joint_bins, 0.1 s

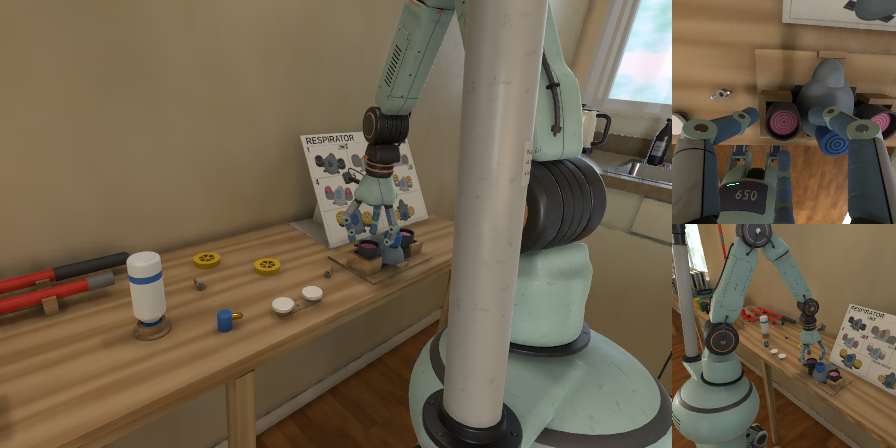R joints 16 14 132 5 23 96, 328 -103 85, 4 -2 -100, -45 -90 0, 64, tips 0 -40 146, 34 20 146, -35 20 146. Torso joints 254. Base. Camera -208 497 438, 68 -62 -38, -65 -76 8

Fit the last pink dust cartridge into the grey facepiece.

128 128 128 128 128 128 119 128 128 128 128 128 128 128 128 128 128 128 128 128
